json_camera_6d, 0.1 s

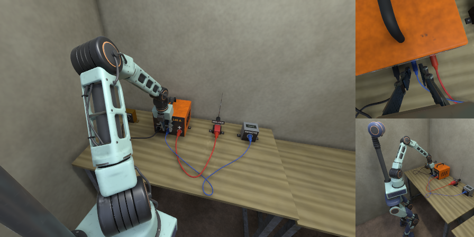R -63 56 958, 9 62 78, 96 15 -22, 28. Base. Camera 700, -1 -80 -60
{"arm": {"position": [-0.063, 0.056, 0.958], "rotation": [0.254, -0.774, 0.580, 0.963, 0.150, -0.222], "gripper": 0.028}, "base": [0.000, 0.000, 0.000]}

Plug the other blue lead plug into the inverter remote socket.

{"arm": {"position": [-0.068, 0.036, 0.922], "rotation": [0.258, -0.739, 0.623, 0.963, 0.150, -0.222], "gripper": 0.068}, "base": [0.000, 0.000, 0.000]}
